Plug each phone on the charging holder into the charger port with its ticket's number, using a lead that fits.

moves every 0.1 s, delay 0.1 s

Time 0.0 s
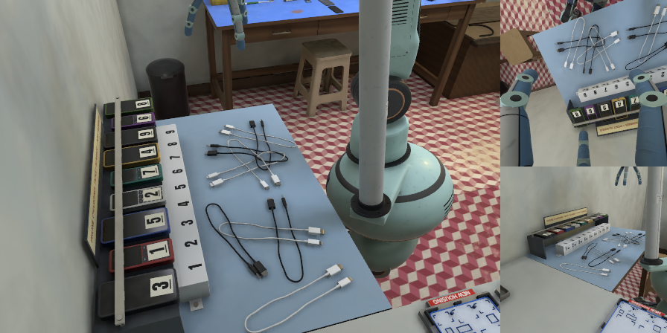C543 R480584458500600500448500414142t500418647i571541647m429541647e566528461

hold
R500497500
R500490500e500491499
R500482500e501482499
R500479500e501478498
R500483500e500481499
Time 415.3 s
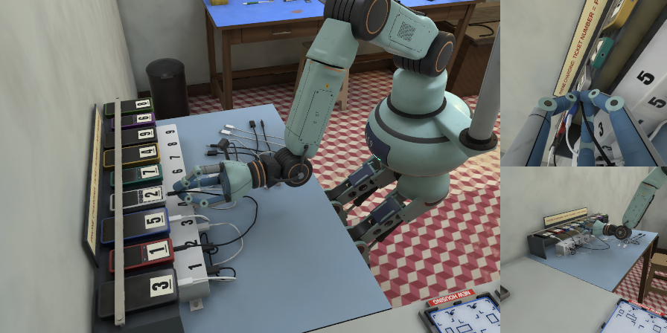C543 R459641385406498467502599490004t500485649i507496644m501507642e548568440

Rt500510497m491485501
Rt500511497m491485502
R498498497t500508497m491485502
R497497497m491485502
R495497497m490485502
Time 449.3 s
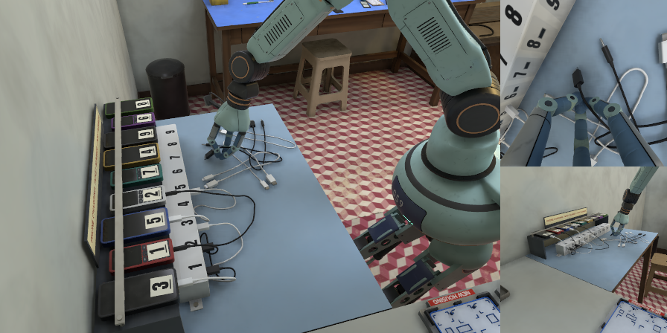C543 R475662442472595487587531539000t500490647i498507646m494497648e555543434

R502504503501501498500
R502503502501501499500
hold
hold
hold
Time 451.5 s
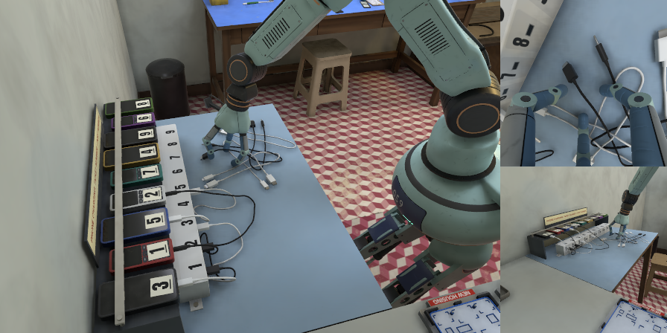C543 R476663443475596489588527539056t500464647i531518647m469518647e553544434

R499497499503500492500
R499495499504500491500
R498494499504500490500
R499494499504500491500
R499493500504500492500
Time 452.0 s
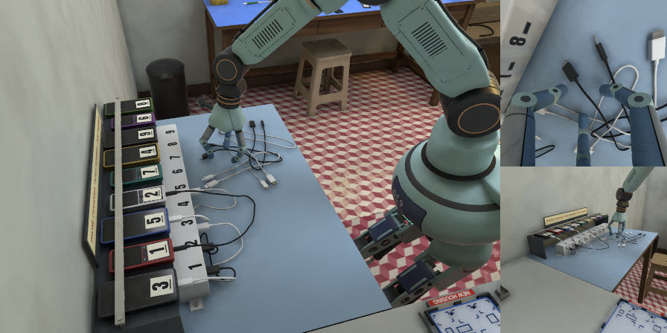C543 R476661443490599495591511541056t500464647i531518647m469518647e550546432

R499494500503500494500
hold
R500500500
hold
hold
R496499501500504498500
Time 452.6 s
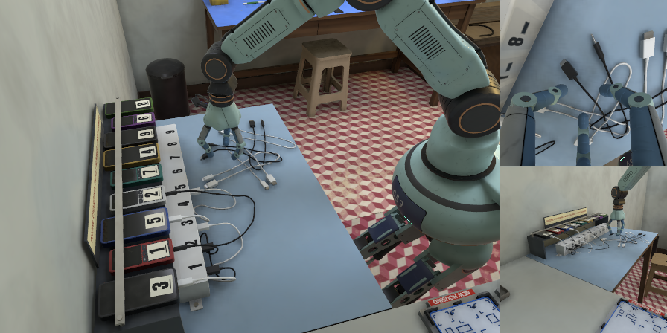C543 R476659443498600499591502541056t500464647i531518647m469518647e549548431

R491498502501509497500
R489498503501510496500
R490497502501510496500
R490499503501510497500
R490501503501509497500
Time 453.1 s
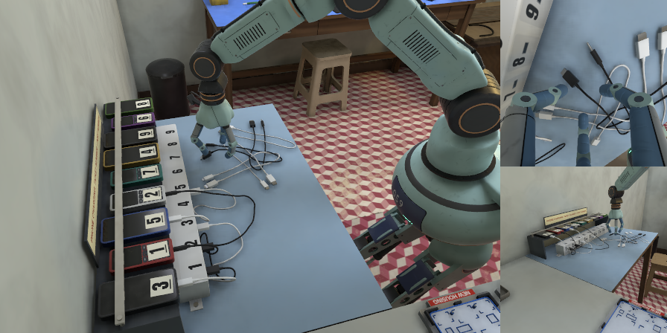C543 R472658444504600501596496528056t500464647i531518647m469518647e545553432

R490502503501508497500
R490502502501508498500
R494501501500505499500
hold
R500500500500500500500
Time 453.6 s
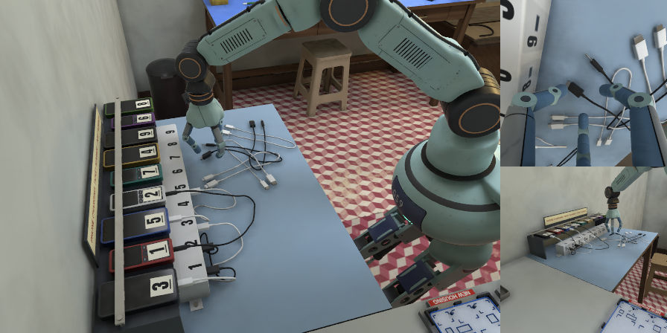C543 R468659445508600501599492514056t500464647i531518647m469518647e540559433

hold
Ri494497500m507496500
Ri496497502m505498502
Ri496497502m505498502
Ri495497501m505498501
Ri495497501m506497501
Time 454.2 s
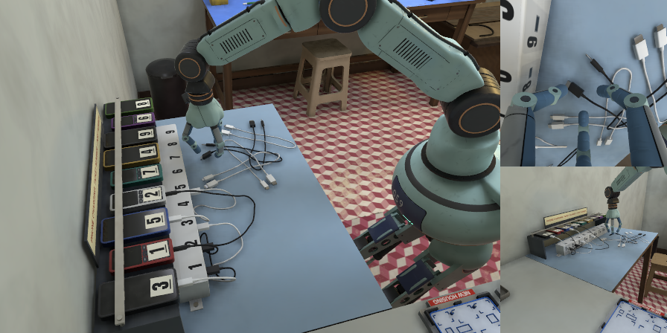C543 R468659445508600501599492514050t500464647i527515648m473516648e540559433

Ri494497500m506496500
Ri493497500m507496499
Ri493496499m508495498
Ri492496498m508495498
Ri493496498
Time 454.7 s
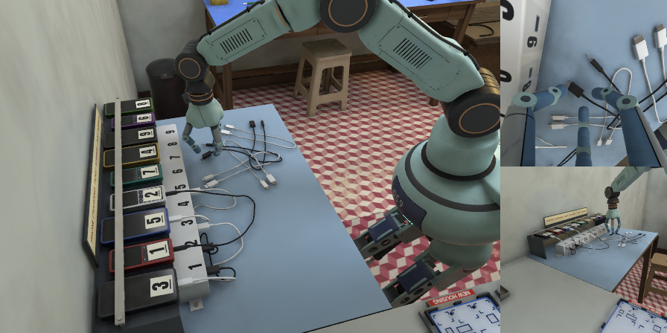C543 R468659445508600501599492514036t500464647i519511648m482510648e540559433

hold
hold
hold
R500504500
R499507500
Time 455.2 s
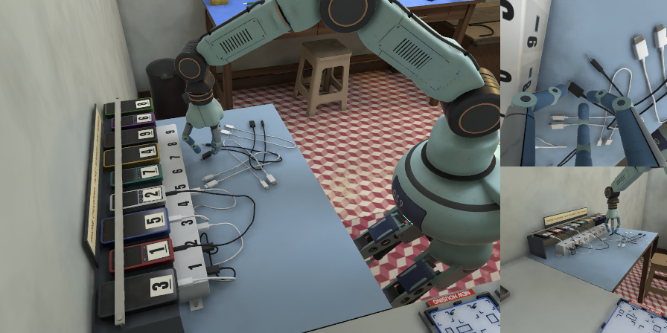C543 R467659445508600501599492514026t500464647i512507647m488507647e540559433

R499507500
R500506500
hold
R500502499
hold
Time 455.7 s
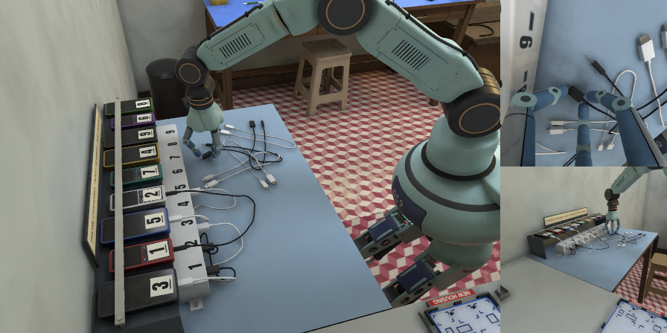C543 R467662445508600501599492514026t500464647i512507647m488507647e539560433

R500500500
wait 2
Ri494497499m506497499
hold
Ri494497499m506497499
Ri495497498m506497498
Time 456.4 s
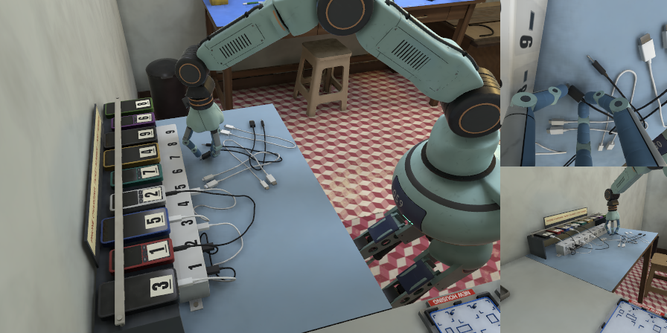C543 R467662445508600501599492514022t500464647i509505647m491505647e539560433

Ri493496497m508496497
Ri492496496m509497496
Ri491497496m510497495
Ri489498495m512498494
Ri488499495m513499494
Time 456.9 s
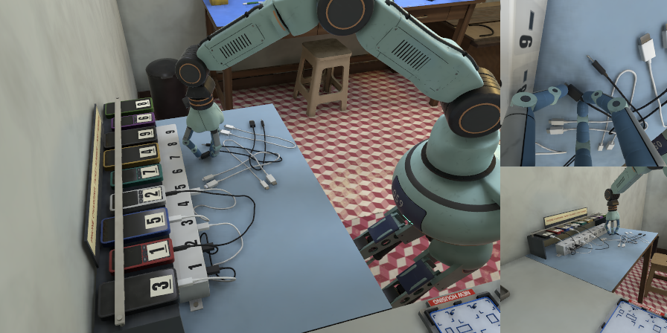C543 R467662445508600501599492514019t500464647i508503646m492503647e539560433

hold
hold
R501497500499499508500t500505500i499501500m501501500
R503495500498499515500
R506492501498500518500t500505500i499501500
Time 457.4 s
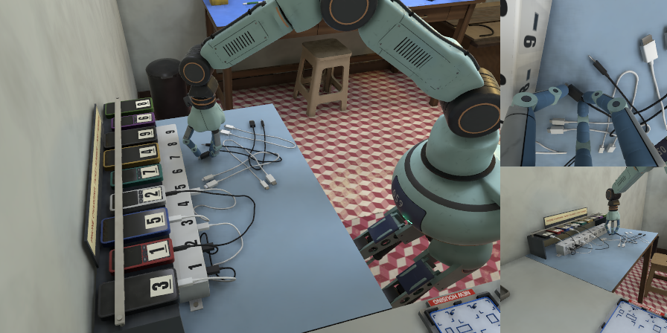C543 R467661445500600500599500515019t500467647i509504647m492504647e541558433

R505493501498501519500t500505500
R504495501498501519500t500505500m502500499
R504496500498500518500t500505500
R504496500497500518500t500505500
R504497502498500517500t500505500
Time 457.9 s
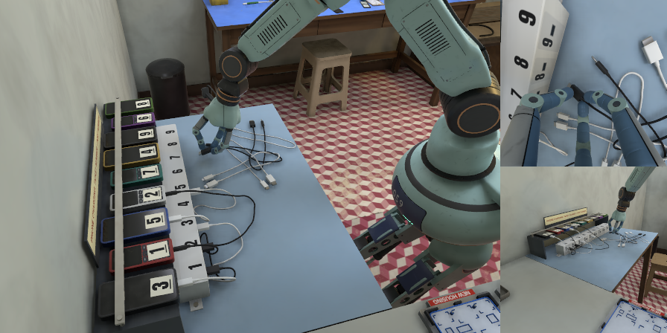C543 R469658445467594495593534513014t500474647i509504647m491504647e553544433

R503498503500500511500t500505500
R501498502t500505500
Rt500505500
R500499500t500505500
R500498499t500505500
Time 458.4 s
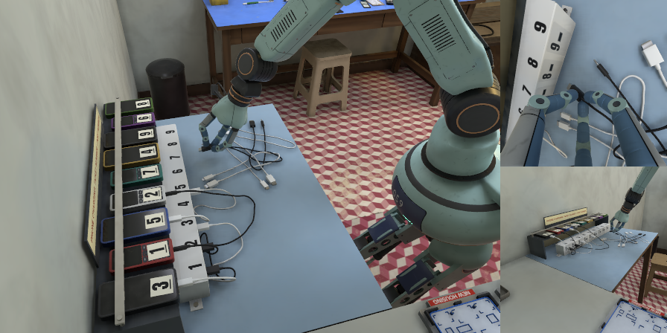C543 R469657446455589494588546513009t500482647i509504647m491504647e557540433

Rt500505500
R500499500t500505500
Rt500505500
Rt500505500
Rt500503498i494497497m506498497
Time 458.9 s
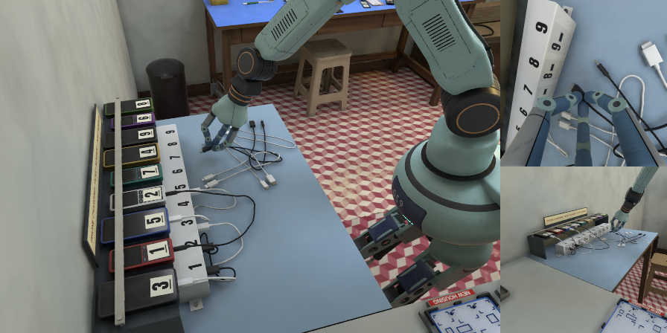C543 R469656446455589494588546513005t500489647i509505648m491505647e558540433

Rt500501500i490494495m510495495
Rt500499500
Ri491496495
Rm509498496
Rt500501499i491498496
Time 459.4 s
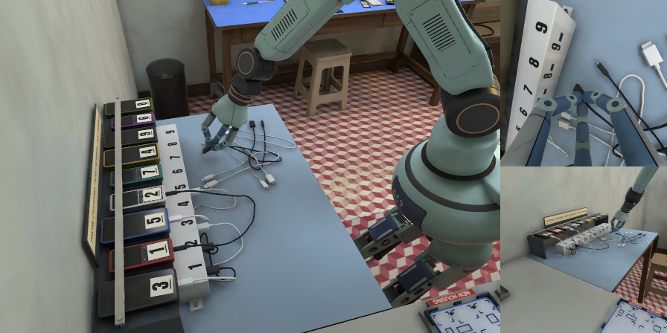C543 R469656445455589494588546513002t500489647i508502647m492502647e558540433

hold
hold
hold
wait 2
Rt500506497i490497495m509497495
Rt500512493i483492489m517493489
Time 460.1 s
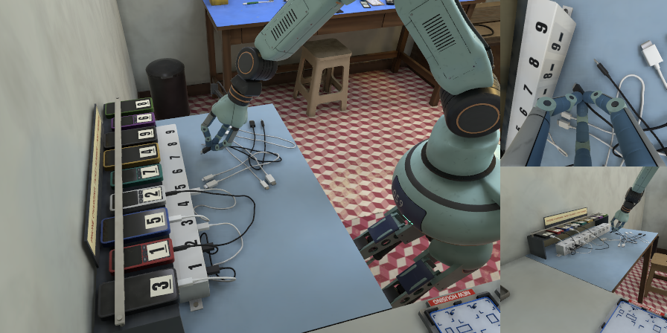C543 R469656445455589494588546513002t500489646i508502647m492502647e558540433

Rt500516490i476489483m523489483
Rt500513492i477489483
Rt500511494i479490486m521491486
Rt500506497i485494491m516494491
Rt500502500i490497495m511497495
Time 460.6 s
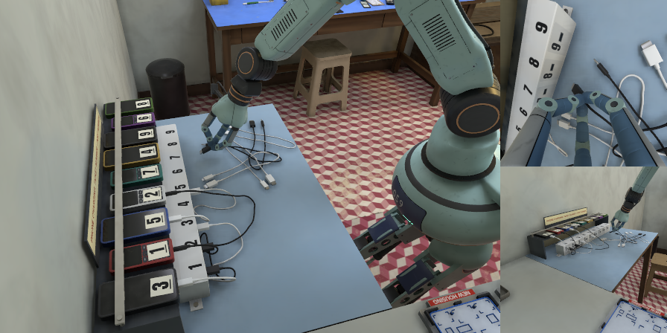C543 R469656445455589494588546513000t500494644i507501646m492502647e558540433

Rt500501500i492498496m509498496
Rt500497500i496501497m506500496
Rt500496499i494503497m508500496
Rt500495499i492505497
Rt500497499i489503495
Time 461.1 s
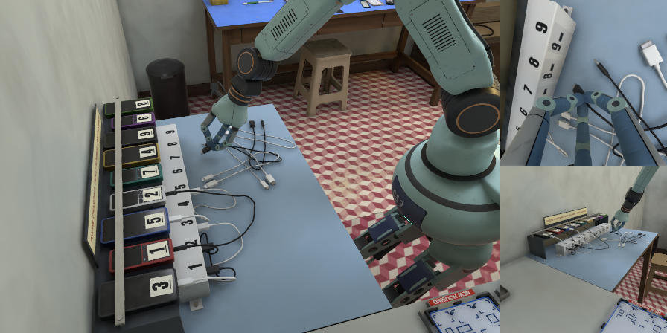C543 R469656445455589494588546513002t500491644i508502646m492504647e558540433

Rt500501500i486501493
Ri486501494
hold
hold
hold
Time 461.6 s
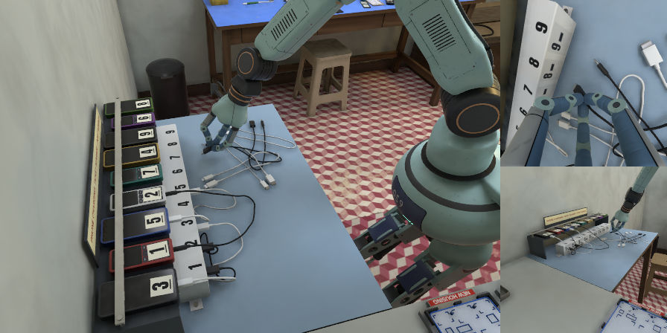C543 R469656445455589494588546513002t500491644i506505646m490505647e558540433

hold
R501496496493497504500
R501492493487493508500
R499493492487492513500
R498499490490494516500
R498505490493496518500
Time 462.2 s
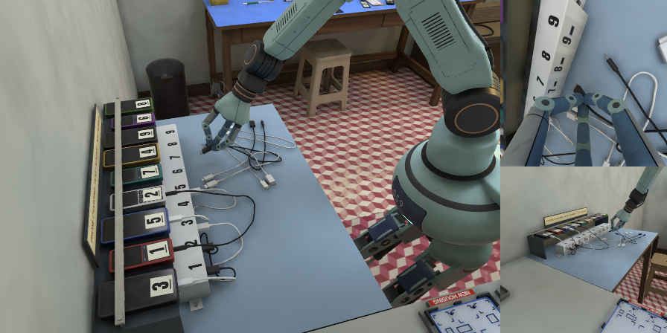C543 R469654442447582478582557512002t500491644i506505646m490505647e559539436

R497507490495497520500
R491511488501498522500
R487515488507500520500
R490511493506501513500
hold
